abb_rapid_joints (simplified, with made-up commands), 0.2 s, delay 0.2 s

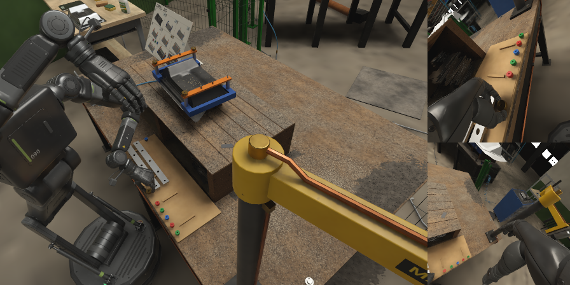R joints 130 2 -80 71 -90 101 -111, 431 71 639, 0 0 -100, 100 0 0, 96, tips 15 -12 123, 21 106 124, 4 106 125, -13 107 122, -28 104 102. L joints 26 45 -83 120 -6 -81 94, 295 160 16, 0 0 -100, -99 -17 0, 11, tips 15 -29 124, 15 -67 125, 6 -44 67, -10 -40 59, -21 -40 54. Torso joints 378. Base. Camera 885 -399 1090, -27 63 -73, 94 33 -5
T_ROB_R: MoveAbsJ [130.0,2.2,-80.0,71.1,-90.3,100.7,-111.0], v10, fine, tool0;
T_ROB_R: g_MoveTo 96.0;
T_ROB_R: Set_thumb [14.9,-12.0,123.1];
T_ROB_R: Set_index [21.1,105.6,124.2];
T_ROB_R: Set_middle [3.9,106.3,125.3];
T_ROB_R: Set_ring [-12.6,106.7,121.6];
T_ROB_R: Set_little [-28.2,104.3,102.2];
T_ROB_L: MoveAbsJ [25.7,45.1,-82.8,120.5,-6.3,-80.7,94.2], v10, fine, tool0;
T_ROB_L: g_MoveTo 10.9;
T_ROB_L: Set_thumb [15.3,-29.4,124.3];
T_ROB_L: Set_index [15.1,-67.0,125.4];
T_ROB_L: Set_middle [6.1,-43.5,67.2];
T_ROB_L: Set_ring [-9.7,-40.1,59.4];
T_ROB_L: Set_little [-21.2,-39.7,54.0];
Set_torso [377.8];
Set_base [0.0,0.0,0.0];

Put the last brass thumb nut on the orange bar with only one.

T_ROB_L: MoveAbsJ [26.3,45.8,-81.9,123.2,-5.0,-82.8,93.1], v60, fine, tool0;
T_ROB_L: g_MoveTo 0.0;
T_ROB_L: Set_thumb [15.4,-34.4,123.1];
T_ROB_L: Set_index [16.0,-62.6,124.2];
T_ROB_L: Set_middle [6.1,-43.8,66.9];
T_ROB_L: Set_ring [-9.7,-42.3,59.2];
T_ROB_L: Set_little [-21.1,-40.6,53.4];
Set_base [0.0,-0.2,0.0];
